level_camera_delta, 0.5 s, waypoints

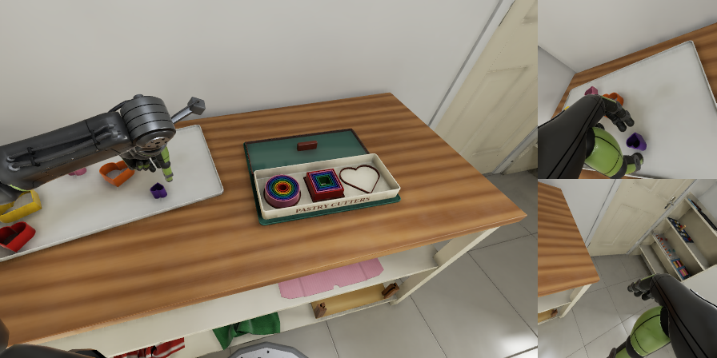R 528 245 142, 0 100 1, 63 -1 78, 96, tips 15 -12 123, 21 106 124, 4 106 125, -13 107 122, -28 104 102. L -255 426 406, 1 100 1, 75 0 -66, 40, tips 15 -19 124, 24 -74 125, 6 -74 125, -10 -40 66, -21 -39 60. Base. Head 10 48. Camera 516, 0 75 67, 100 0 0

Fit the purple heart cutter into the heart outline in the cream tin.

R501500500 L474516500499485500499t500499500i500500500m500500500r500500500l500500499 B500500500
